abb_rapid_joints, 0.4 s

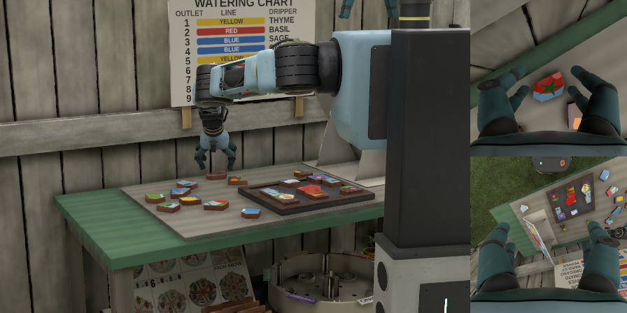R joints 147 6 -119 61 148 -104 -43, 442 -36 504, 0 0 -100, 0 100 0, 112, tips 19 -66 131, 19 66 131, -19 66 131, -19 -66 131. L joints 76 38 -98 47 -85 38 -93, 704 338 60, 53 -11 -84, -21 -98 0, 65, tips 19 41 131, 19 -40 131, -19 -41 131, -19 41 131. Torso joints 737. Base. Camera -1264 549 545, 96 -13 -23, -14 -99 -1
T_ROB_R: MoveAbsJ [147.0,5.8,-118.6,60.7,147.6,-104.2,-42.8], vmax, fine, tool0;
T_ROB_R: g_MoveTo 111.7;
T_ROB_R: Set_thumb [18.6,-65.9,131.2];
T_ROB_R: Set_index [18.6,65.7,131.2];
T_ROB_R: Set_middle [-18.6,65.7,131.2];
T_ROB_R: Set_ring [-18.6,-65.7,131.2];
T_ROB_L: MoveAbsJ [76.5,37.8,-98.0,47.2,-85.0,37.8,-93.4], vmax, fine, tool0;
T_ROB_L: g_MoveTo 64.9;
T_ROB_L: Set_thumb [18.6,40.6,131.0];
T_ROB_L: Set_index [18.6,-40.5,131.2];
T_ROB_L: Set_middle [-18.6,-40.9,131.0];
T_ROB_L: Set_ring [-18.6,40.5,130.8];
Set_torso [736.6];
Set_base [0.0,0.0,0.0];

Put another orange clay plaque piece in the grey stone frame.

T_ROB_L: MoveAbsJ [74.3,36.2,-97.3,44.3,-84.0,36.5,-95.6], vmax, fine, tool0;
T_ROB_L: g_MoveTo 62.6;
T_ROB_L: Set_thumb [18.6,38.2,131.0];
T_ROB_L: Set_index [18.6,-38.1,131.2];
T_ROB_L: Set_middle [-18.6,-38.5,131.0];
T_ROB_L: Set_ring [-18.6,38.2,130.8];
Set_base [0.1,-0.2,0.0];
